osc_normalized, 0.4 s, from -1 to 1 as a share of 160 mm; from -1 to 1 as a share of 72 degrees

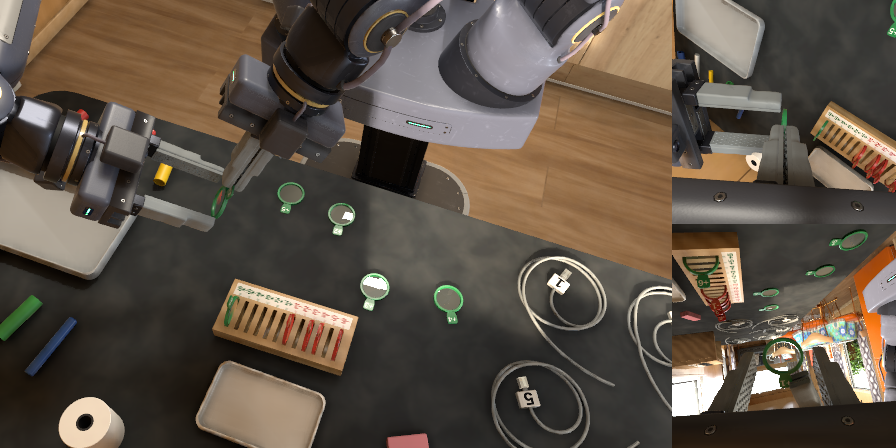R 520 -124 155, -27 83 -50, -96 -26 10, 50. L 499 -96 180, 34 -41 -84, -26 82 -51, 1. Camera 815 85 659, -52 -11 -84, -32 94 7

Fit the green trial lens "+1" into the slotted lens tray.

[-0.101, -0.322, 0.042, 0.000, 0.000, 0.000, 0.09, 0.169, 0.320, -0.189, 0.298, -0.129, -0.092, 1.00]
